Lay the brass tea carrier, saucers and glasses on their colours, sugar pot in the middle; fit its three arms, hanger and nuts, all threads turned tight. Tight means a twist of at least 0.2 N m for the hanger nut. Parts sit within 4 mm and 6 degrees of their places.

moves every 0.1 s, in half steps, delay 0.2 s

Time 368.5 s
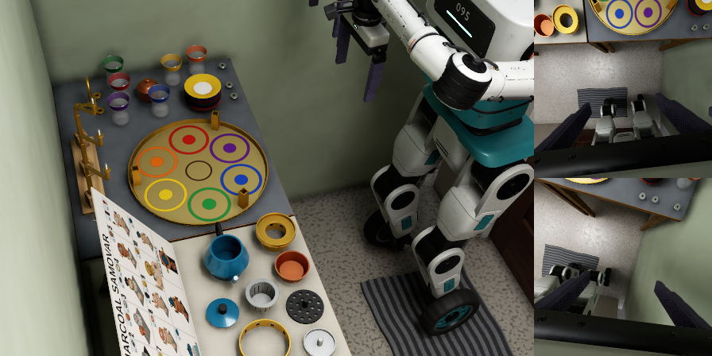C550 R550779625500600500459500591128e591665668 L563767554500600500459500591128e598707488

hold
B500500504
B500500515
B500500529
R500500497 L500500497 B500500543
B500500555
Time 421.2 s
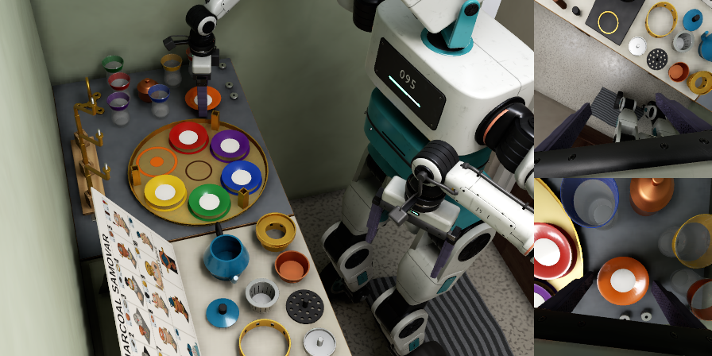C550 R470834603500600500495500600116e527731638 L579775438500600500416500554128e638719394

hold
hold
hold
R500500500500500500495
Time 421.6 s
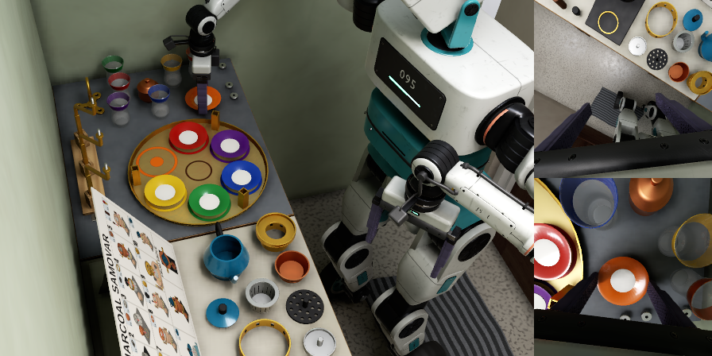C550 R470834603500600500496500600096e527731638 L579775438500600500416500554128e638719394

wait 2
R499488499
R496474493
R491450478500502500500
R485430464500504500500
R480420454500506500500
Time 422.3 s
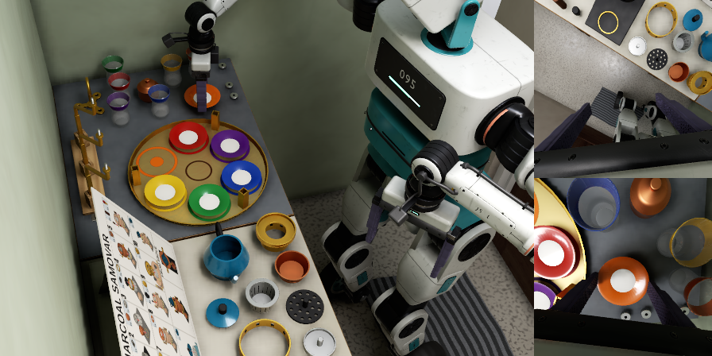C550 R470830602500600500496500600096e527731638 L579775438500600500416500554128e638719394

R477418445500508500500
R473432436500510500500
R470452424500510500500
R465478415500510500500
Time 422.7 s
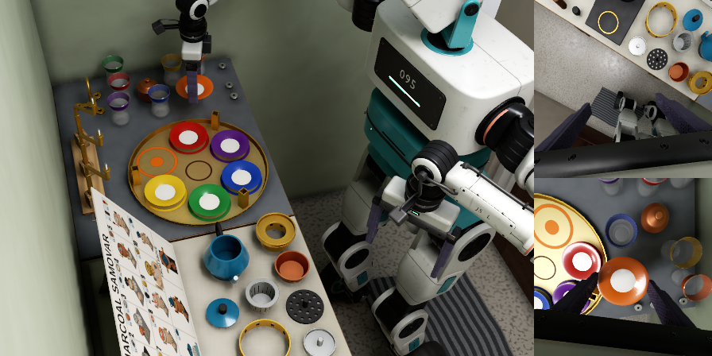C550 R465813591499600500501500600096e525730637 L579775438500600500416500554128e638719394

R463498411500510500500e437498438
R465516415500510500500e442498434
R467528422499510501500e449504432
R470536427499510501500e456506436
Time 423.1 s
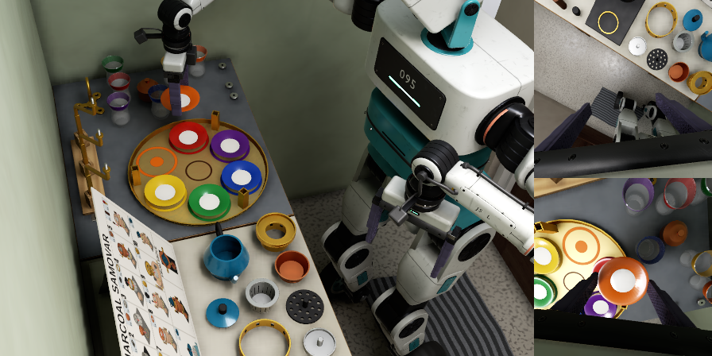C550 R457810573500600501509499600096e512730625 L579775438500600500416500554128e638719394

R470540430499510501500e461512433
R470540430499508501500
R473544433500508500500
R474548443499508501500
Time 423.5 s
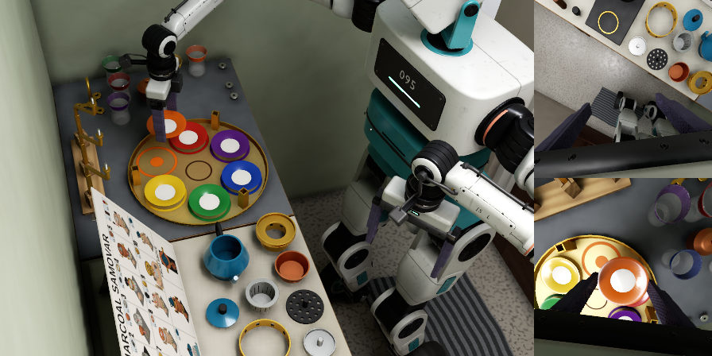C550 R450818557500600500517499599096e502732611 L579775438500600500416500554128e638719394

R482548455499506501500
R491540475
R495528490
R499514499
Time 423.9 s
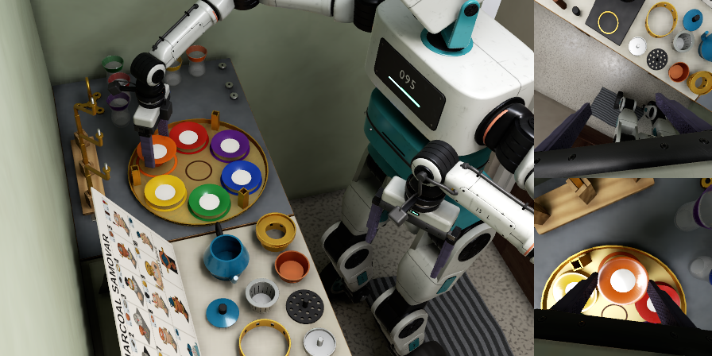C550 R445828545501600500521500598096e496737597 L579775438500600500416500554128e638719394

hold
hold
hold
R499504501
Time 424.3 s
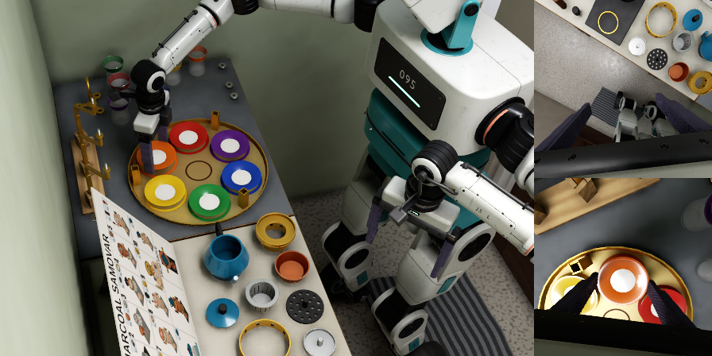C550 R445831545500600500521500598096e495739595 L579775438500600500416500554128e638719394

R499510501
R499512499
R499510499500500500511
R500506500
hold
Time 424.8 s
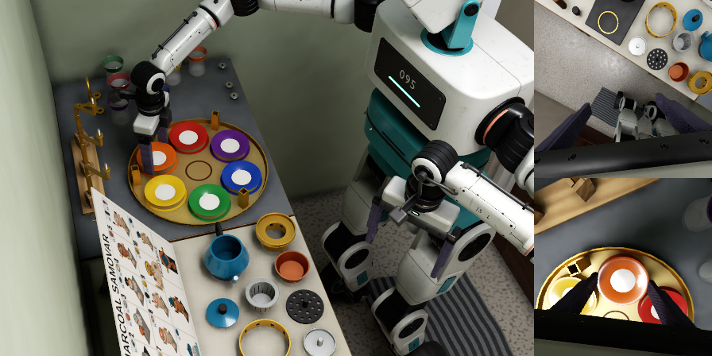C550 R445833545500600500521500598096e495740594 L579775438500600500416500554128e638719394

hold
hold
hold
R500490500
R500476500
